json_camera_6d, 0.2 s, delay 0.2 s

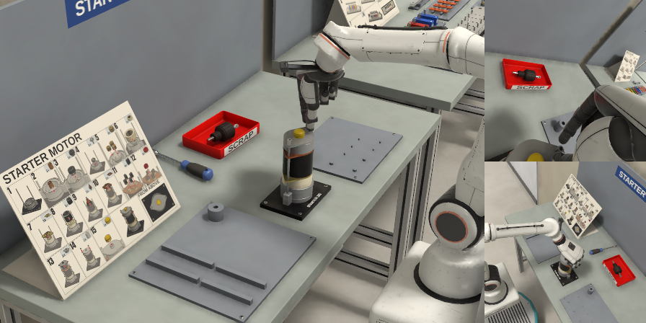R 166 -105 1929, -1 85 52, -13 -52 85, 5, tips 21 48 176, 22 86 178, 9 61 104, -14 57 93, -31 56 83. Base. Camera 1109, 0 -86 -51
{"arm": {"position": [0.166, -0.105, 1.929], "rotation": [-0.991, 0.065, -0.118, -0.135, -0.515, 0.846], "gripper": 0.005, "thumb": [0.021, 0.048, 0.176], "index": [0.022, 0.086, 0.178], "middle": [0.009, 0.061, 0.104], "ring": [-0.014, 0.057, 0.093], "little": [-0.031, 0.056, 0.083]}, "base": [0.000, 0.000, 0.000]}

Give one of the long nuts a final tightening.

{"arm": {"position": [0.166, -0.110, 1.925], "rotation": [-0.933, 0.184, -0.309, -0.359, -0.485, 0.797], "gripper": 0.004, "thumb": [0.021, 0.048, 0.177], "index": [0.022, 0.085, 0.178], "middle": [0.009, 0.062, 0.105], "ring": [-0.014, 0.057, 0.093], "little": [-0.030, 0.056, 0.084]}, "base": [0.000, 0.000, -0.001]}
